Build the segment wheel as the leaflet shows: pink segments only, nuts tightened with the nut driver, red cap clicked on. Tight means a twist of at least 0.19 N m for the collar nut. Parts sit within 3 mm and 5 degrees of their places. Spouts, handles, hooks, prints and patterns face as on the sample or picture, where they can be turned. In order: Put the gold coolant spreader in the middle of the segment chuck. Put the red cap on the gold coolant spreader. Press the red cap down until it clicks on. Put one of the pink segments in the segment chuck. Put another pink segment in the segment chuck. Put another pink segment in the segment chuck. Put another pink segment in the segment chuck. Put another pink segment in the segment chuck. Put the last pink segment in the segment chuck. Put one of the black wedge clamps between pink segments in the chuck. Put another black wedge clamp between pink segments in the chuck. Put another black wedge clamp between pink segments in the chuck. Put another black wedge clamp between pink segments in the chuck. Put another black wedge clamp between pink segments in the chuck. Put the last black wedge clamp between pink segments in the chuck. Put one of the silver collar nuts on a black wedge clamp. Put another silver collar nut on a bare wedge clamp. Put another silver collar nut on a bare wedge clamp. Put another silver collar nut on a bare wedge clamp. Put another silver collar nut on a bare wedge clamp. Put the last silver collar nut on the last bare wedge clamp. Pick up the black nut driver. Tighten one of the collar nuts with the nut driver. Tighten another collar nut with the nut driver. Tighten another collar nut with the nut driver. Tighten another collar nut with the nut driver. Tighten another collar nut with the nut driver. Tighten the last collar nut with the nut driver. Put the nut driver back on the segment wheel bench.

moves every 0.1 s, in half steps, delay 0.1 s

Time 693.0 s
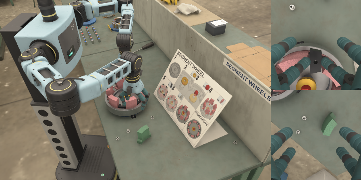C541 R484681436499600500593500464069t519458631i519543631m481542631r481457631e434616379 L470693518499597526600500504060t519539632i519463631m481484631r481516631e472622580

L415492444500598500500
L420498449500588500500
L434510458500572502500
L449518469500556502500
L468518481500536502500
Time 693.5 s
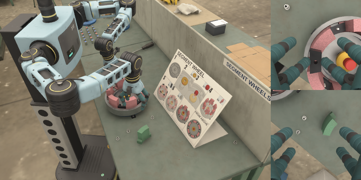C541 R484681436500600500593500464069t519458631i519543631m481542631r481457631e434616379 L456693508515596522584500446060t519539632i519463631m481484631r481516631e477621565

hold
L490504497
hold
hold
L498500502498500500500
hold
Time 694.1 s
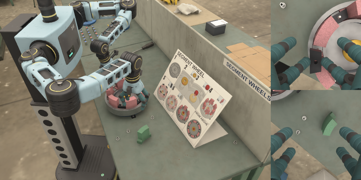C541 R484681436500600500593500464069t519458631i519543631m481542631r481457631e434616379 L453695506516597520577500436060t519539632i519463631m481484631r481516631e478622560

hold
hold
L498502504
L498506504502500500500
L497510506
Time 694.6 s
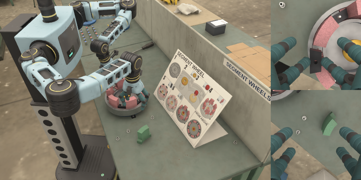C541 R484681436500600500593500464069t519458631i519543631m481542631r481457631e434616379 L453695506516597520577500436060t519539632i519463631m481484631r481516631e478623561

L498514504
L498514504
L498514502
L498514502
L498514502
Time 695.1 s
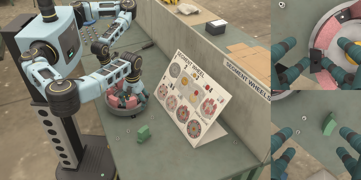C541 R484681436500600500593500464069t519458631i519543631m481542631r481457631e434616379 L453698507516597520577501436060t519539632i519463631m481484631r481516631e478624560

L498514502
L498514502
L500514500
L500514498
L502512498
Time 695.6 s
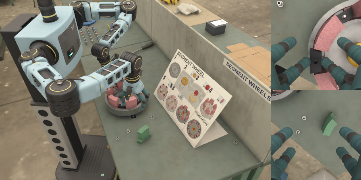C541 R484681436500600500593500464069t519458631i519543631m481542631r481457631e434616379 L453701507516596521577501436060t519539632i519463631m481484631r481516631e478625560

L502512496
L504512496
L504512496
L504512498
L502512498
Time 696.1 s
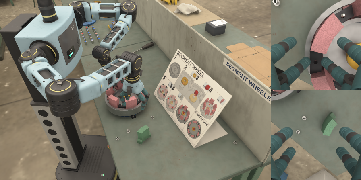C541 R484681436500600500593500464069t519458631i519543631m481542631r481457631e434616379 L454704506516596521577501436060t519539632i519463631m481484631r481516631e478627559

L500514500500502500500
L500514500
L498514500
L498514500
L498514502
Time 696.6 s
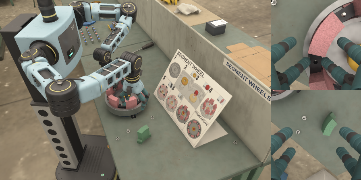C541 R484681436500600500593500464069t519458631i519543631m481542631r481457631e434616379 L454707505516596521576501435060t519539632i519463631m481484631r481516631e478628558

L498514502
L498514502
L498514502
L498514500
L498512500
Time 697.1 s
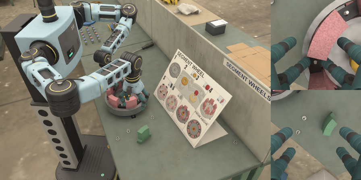C541 R484681436500600500593500464069t519458631i519543631m481542631r481457631e434616379 L454710505516596521576501435060t519539632i519463631m481484631r481516631e478630558

L498510502
hold
L498500502i500497500
hold
Lm500506499
hold
